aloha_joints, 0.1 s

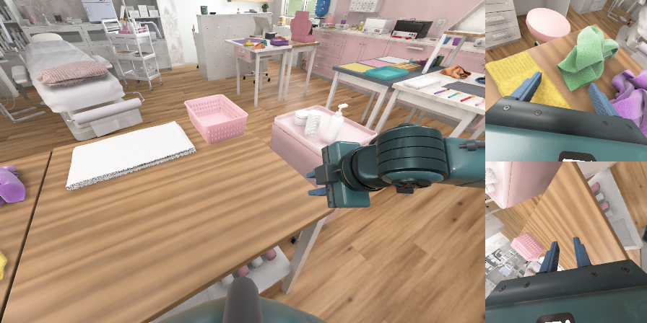R joints 94 61 -91 139 62 -73 -10, 411 -158 968, 55 20 -81, -83 0 -56, 28. L joints 39 87 -71 61 37 -30 -86, 369 841 837, 35 74 -58, 93 -36 10, 90. Torso joints 345. Base. Head 0 40. Camera 114 0 1283, 77 0 -64, 0 -100 0
[0.682, 1.521, -1.240, 1.067, 0.638, -0.516, -1.498, 0.82, 1.648, 1.061, -1.583, 2.435, 1.084, -1.269, -0.176, 0.25, 0.345, 0.000, 0.000, 0.000, 0.002, 0.700]

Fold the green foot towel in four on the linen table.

[0.712, 1.526, -1.219, 1.044, 0.733, -0.532, -1.635, 0.82, 1.648, 1.061, -1.583, 2.435, 1.084, -1.269, -0.176, 0.25, 0.345, 0.000, 0.000, 0.000, 0.001, 0.699]
